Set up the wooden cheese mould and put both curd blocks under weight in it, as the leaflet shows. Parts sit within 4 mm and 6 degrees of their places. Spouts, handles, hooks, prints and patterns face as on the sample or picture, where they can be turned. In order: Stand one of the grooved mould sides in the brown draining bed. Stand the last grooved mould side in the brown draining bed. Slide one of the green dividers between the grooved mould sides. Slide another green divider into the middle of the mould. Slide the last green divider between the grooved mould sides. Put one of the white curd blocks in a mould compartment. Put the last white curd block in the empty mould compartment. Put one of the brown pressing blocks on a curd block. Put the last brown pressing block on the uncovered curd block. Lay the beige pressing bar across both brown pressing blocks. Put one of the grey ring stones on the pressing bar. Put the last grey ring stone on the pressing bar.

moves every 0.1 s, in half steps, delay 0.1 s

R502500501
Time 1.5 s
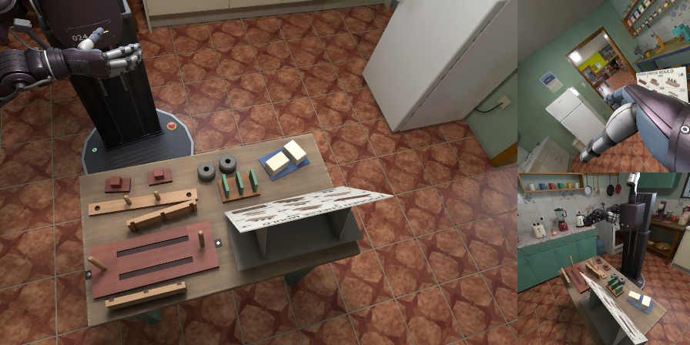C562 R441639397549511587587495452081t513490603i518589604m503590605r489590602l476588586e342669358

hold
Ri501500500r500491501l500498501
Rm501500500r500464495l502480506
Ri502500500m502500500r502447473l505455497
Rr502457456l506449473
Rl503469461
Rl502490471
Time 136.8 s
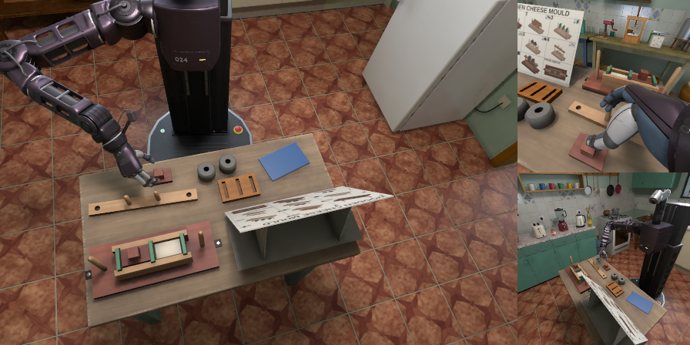C562 R450724364554583514526500403052t513507604i520572605m505572606r492534555l482533550e364681416

R503530510
hold
hold
hold
hold
hold
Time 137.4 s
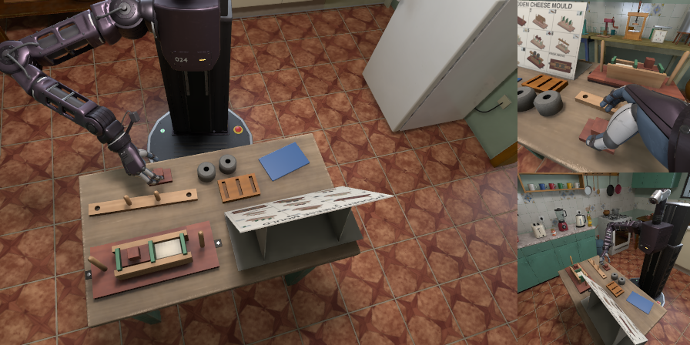C562 R451731368557581515526500403052t513507604i520572605m505572606r492534555l482533550e363684418

hold
R502498498
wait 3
R500516502t500506500i500494500m500494500
R500532502t500502500i500499500m500499499
R500540502t500508500i500496500m500496499r500500499l500500499
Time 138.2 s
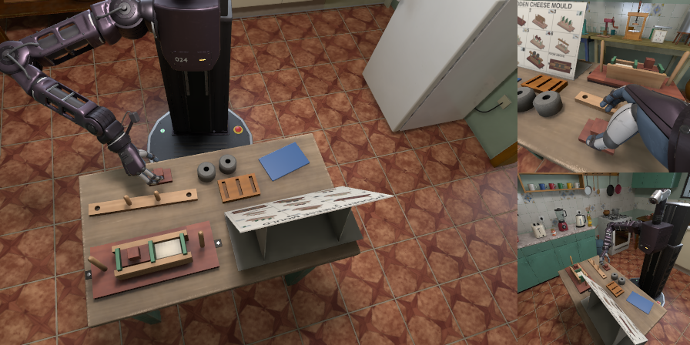C562 R451732368557581515526500403050t513508604i520571605m505571606r492534555l482533550e363684418

R502534500t500504500i500495500m500495500r500501500l501500500
R502522500t500504500i500495500m500495500r500500501l501500500
Rt500504500i500495500m500495500r500500501
Ri500496500m500496500
Rt500504500m500498500r500500499
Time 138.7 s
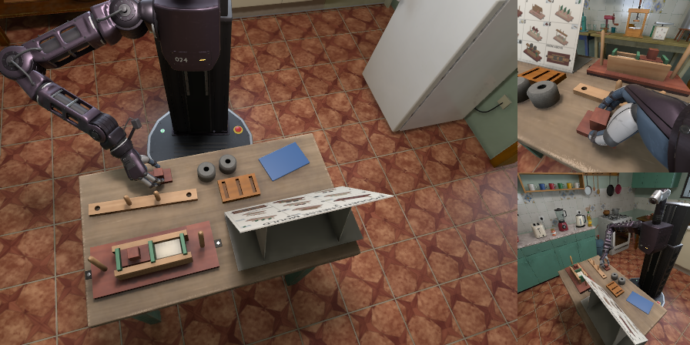C562 R451739368557581515526500403037t513515605i520564605m505564605r492534556l483533550e364687418

Rt500511498i499494499m500494499r500500498l500500498
Rt500508500i498497501m498496501
Ri498497500m498496501
Rt500507500i498497500m498496501
Rt501510499i498496500m498496500
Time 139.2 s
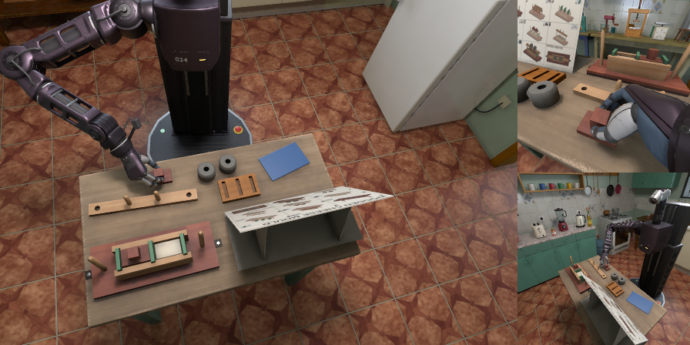C562 R451739368557581515526500403025t513522605i518559606m504559606r492534554l483533548e364687418

Rt501512498m499495499
Rt501514497m499494499
Rm500494499
Rt500511498
hold
